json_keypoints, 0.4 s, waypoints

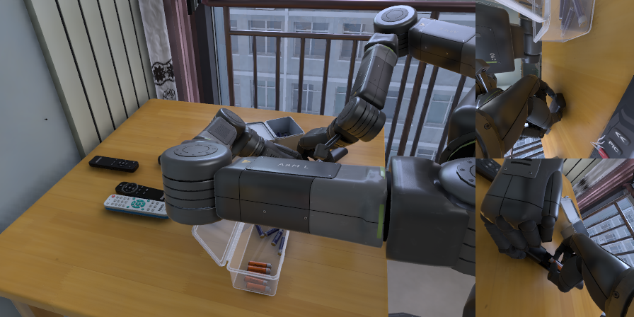R 421 -70 15, 3 -16 -99, 99 -11 5, 0, tips 18 35 106, 19 56 108, 6 44 69, -10 40 61, -21 40 55. L 429 5 13, -5 -65 -76, 100 -8 0, 17, tips 12 -25 124, 14 -69 125, 7 -45 62, -10 -43 55, -22 -42 51. Base. Camera 54 589 573, 56 -59 -58, -75 -66 -5
{"right": {"points": [416.9, -49.8, 133.2, 410.7, -68.4, 14.4, 430.6, -70.7, 15.4], "thumb": [18.0, 35.1, 106.2], "index": [19.0, 56.0, 108.3], "middle": [6.4, 43.9, 68.5], "ring": [-9.6, 40.2, 60.8], "little": [-20.8, 39.6, 55.0]}, "left": {"points": [435.4, 83.0, 103.9, 447.7, 3.6, 12.7, 410.6, 6.7, 12.6], "thumb": [11.6, -25.0, 123.7], "index": [14.4, -69.2, 125.1], "middle": [6.6, -45.3, 62.4], "ring": [-9.9, -43.0, 55.5], "little": [-21.8, -41.7, 51.0]}, "base": [0.0, 0.0, 0.000]}

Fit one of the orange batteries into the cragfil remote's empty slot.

{"right": {"points": [417.1, -50.4, 141.1, 410.9, -69.0, 22.3, 430.7, -71.2, 23.3], "thumb": [18.7, 39.2, 104.4], "index": [19.5, 52.5, 106.7], "middle": [6.4, 43.9, 64.6], "ring": [-9.6, 40.2, 58.4], "little": [-21.1, 40.4, 52.4]}, "left": {"points": [434.8, 81.7, 98.2, 440.0, 3.4, 6.7, 417.7, 5.2, 6.6], "thumb": [19.5, -64.1, 106.7], "index": [22.4, -29.1, 106.2], "middle": [6.7, -44.5, 63.0], "ring": [-10.0, -43.2, 55.1], "little": [-21.5, -41.8, 51.2]}}
